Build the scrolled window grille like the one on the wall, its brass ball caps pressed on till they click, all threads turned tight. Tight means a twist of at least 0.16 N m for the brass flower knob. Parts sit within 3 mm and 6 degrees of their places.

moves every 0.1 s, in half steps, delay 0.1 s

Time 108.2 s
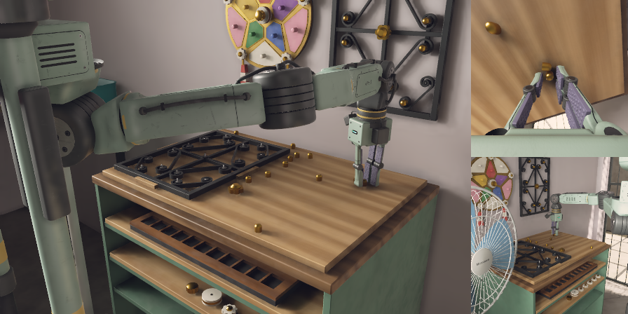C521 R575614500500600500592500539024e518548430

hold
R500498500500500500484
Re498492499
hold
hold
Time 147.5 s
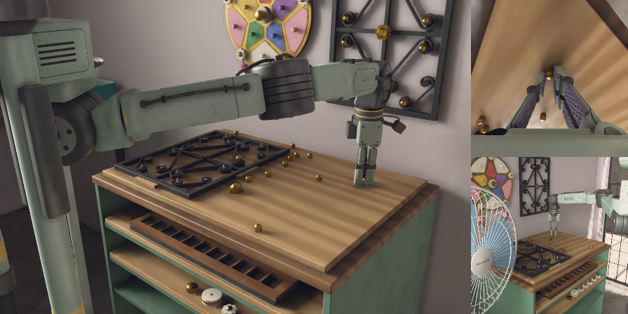C521 R575615503500600500491500400014e518545434

hold
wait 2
R500486500
R497470501
R492452505e495472502
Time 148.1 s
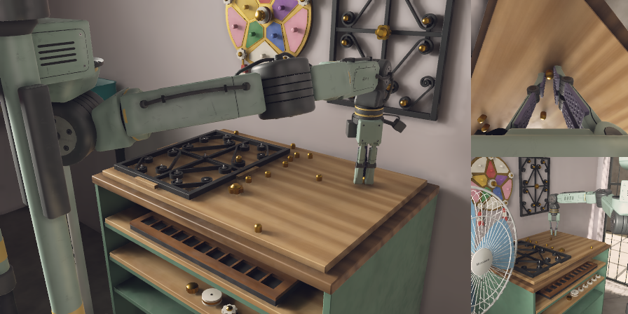C521 R575613504500600500491500400014e518545434

R481442516e493464506
R459442536e493462512
R436452557e492468516
R420472570e493476523
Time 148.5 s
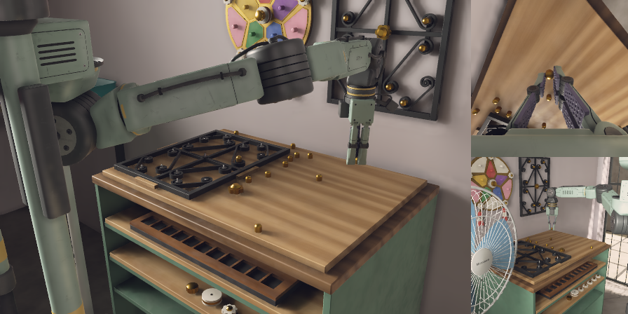C521 R570603507500600500491500400014e516538434

R414486576e495482530
R408496579e495486537
R408500579e495490543
R411500578e493492547
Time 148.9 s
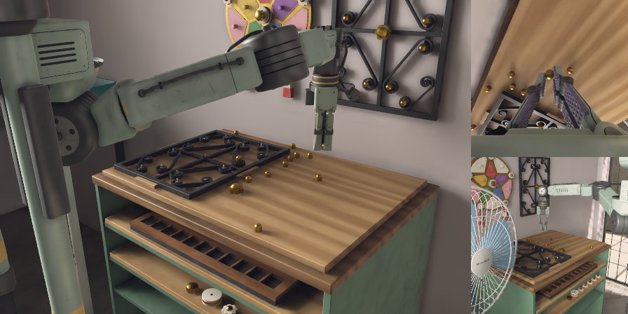C521 R550599524500600500491500400014e515534440

R408500579e492494550
R408500579e490496556
R411500578e488496562
R411500578e484496565
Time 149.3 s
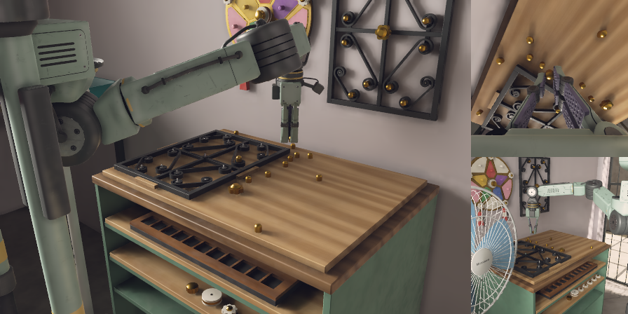C521 R531599541500600500491500400014e513532451

R412500576e482498566
R414500575e479502567
R420502570e477506566
R433508558e479506556
